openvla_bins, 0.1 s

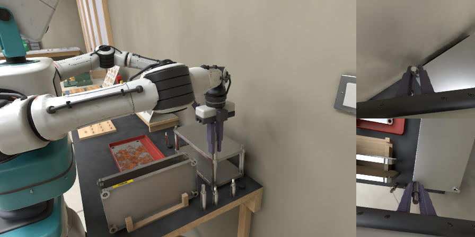R 131 108 762, 5 92 38, 88 -22 41, 18. L 113 -24 1063, 56 76 35, 5 38 -92, 18. Base. Camera 582, -5 -92 -38

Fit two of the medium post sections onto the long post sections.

128 128 128 128 128 128 0 128 128 128 128 128 128 0 128 128 128
